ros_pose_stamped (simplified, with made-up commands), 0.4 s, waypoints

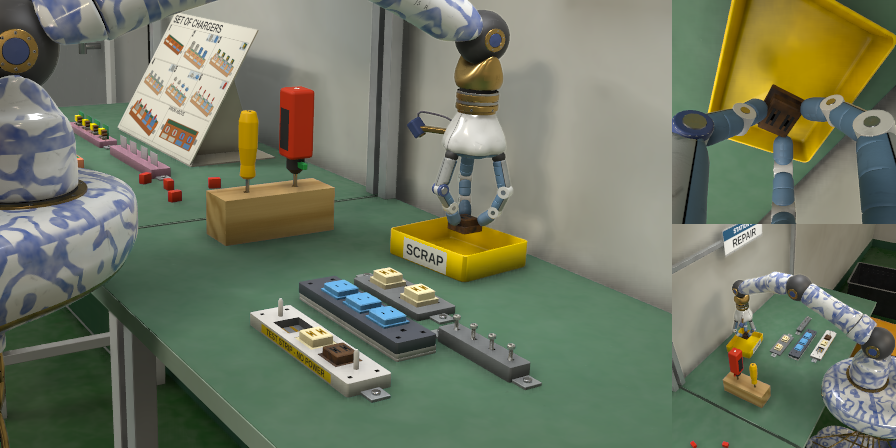R 592 -322 74, -1 1 -100, 91 -42 -1, 32, tips 0 -24 147, 22 12 146, -20 11 146. Base. Camera -674 -937 467, 80 53 -28, 56 -83 3
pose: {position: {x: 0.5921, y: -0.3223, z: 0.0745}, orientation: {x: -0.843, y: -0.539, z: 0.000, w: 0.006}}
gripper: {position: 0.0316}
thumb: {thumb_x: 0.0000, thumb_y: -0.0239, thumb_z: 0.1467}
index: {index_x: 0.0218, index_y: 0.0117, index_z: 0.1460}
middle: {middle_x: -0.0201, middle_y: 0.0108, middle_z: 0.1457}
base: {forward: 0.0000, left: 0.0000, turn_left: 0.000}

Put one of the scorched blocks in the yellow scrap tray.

pose: {position: {x: 0.6013, y: -0.2966, z: 0.0681}, orientation: {x: -0.842, y: -0.539, z: -0.001, w: 0.003}}
gripper: {position: 0.0165}
thumb: {thumb_x: 0.0000, thumb_y: -0.0174, thumb_z: 0.1447}
index: {index_x: 0.0164, index_y: 0.0070, index_z: 0.1439}
middle: {middle_x: -0.0149, middle_y: 0.0067, middle_z: 0.1437}
base: {forward: 0.0007, left: 0.0004, turn_left: 0.000}
